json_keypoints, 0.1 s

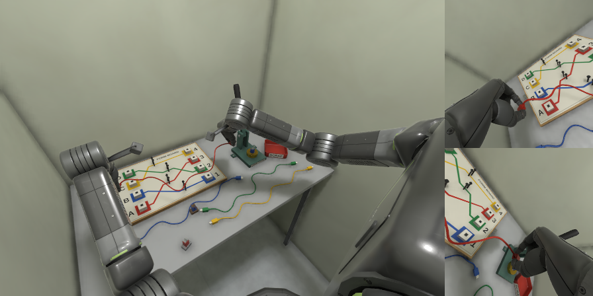R 548 -192 189, -6 -34 -94, 98 -17 0, 2, tips 15 33 124, 16 58 126, 7 44 66, -10 41 60, -21 41 54. L 621 221 188, -1 -4 -100, -98 18 1, 1, tips 15 -36 124, 16 -59 125, 7 -45 63, -11 -43 56, -22 -42 51. Base. Camera 104 271 674, 57 -53 -63, -68 -73 1
{"right": {"points": [555.1, -151.5, 301.9, 537.2, -189.8, 189.0, 559.2, -193.7, 189.0], "thumb": [15.2, 33.4, 124.0], "index": [15.8, 57.5, 125.7], "middle": [6.8, 44.0, 66.4], "ring": [-9.7, 40.8, 59.6], "little": [-21.4, 41.0, 54.1]}, "left": {"points": [622.2, 225.6, 307.8, 610.5, 223.0, 187.9, 630.9, 219.3, 187.8], "thumb": [15.2, -36.5, 124.5], "index": [15.9, -59.3, 125.4], "middle": [6.7, -45.2, 62.5], "ring": [-10.6, -43.3, 55.5], "little": [-22.3, -42.0, 51.1]}, "base": [0.0, 0.0, 0.000]}

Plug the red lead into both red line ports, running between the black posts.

{"right": {"points": [554.6, -150.3, 302.2, 538.0, -188.7, 189.3, 557.7, -192.2, 189.4], "thumb": [15.8, 39.1, 122.5], "index": [16.7, 51.9, 124.0], "middle": [6.7, 43.9, 66.2], "ring": [-9.7, 40.9, 59.2], "little": [-21.0, 41.0, 54.2]}, "left": {"points": [621.9, 227.0, 307.4, 610.2, 224.3, 187.6, 630.4, 220.7, 187.5], "thumb": [17.0, -48.5, 120.5], "index": [17.7, -47.4, 121.2], "middle": [6.6, -45.2, 62.4], "ring": [-10.3, -42.7, 55.6], "little": [-21.9, -42.0, 51.2]}, "base": [36.6, 23.8, 0.002]}
